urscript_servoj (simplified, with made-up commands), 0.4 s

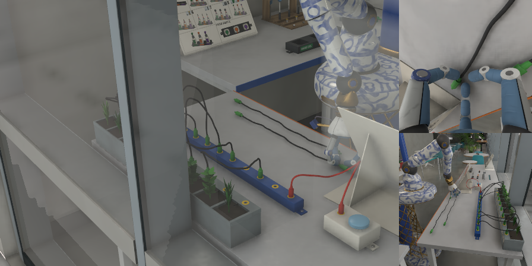R joints -3 51 36 135 52 -31 150, 369 230 2, 27 18 -95, -96 0 -27, 20, tips 0 -20 132, 15 6 127, -16 9 132. Torso joints 577. Base. Camera 1644 1355 1013, -50 -73 -47, -81 59 -5
servoj([-0.0583, 0.8872, 0.6286, 2.3504, 0.9135, -0.5336, 2.6117])
rq_move(219)
set_thumb([0.000, -0.020, 0.132])
set_index([0.015, 0.006, 0.127])
set_middle([-0.016, 0.009, 0.132])
set_torso([0.577])
set_base([0.000, 0.000, 0.0000])

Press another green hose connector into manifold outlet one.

servoj([-0.0381, 0.9249, 0.6348, 2.3329, 0.8519, -0.5505, 2.6345])
rq_move(232)
set_thumb([0.000, -0.013, 0.133])
set_index([0.016, 0.010, 0.133])
set_middle([-0.010, 0.005, 0.133])
set_torso([0.575])
set_base([0.000, 0.000, 0.0002])
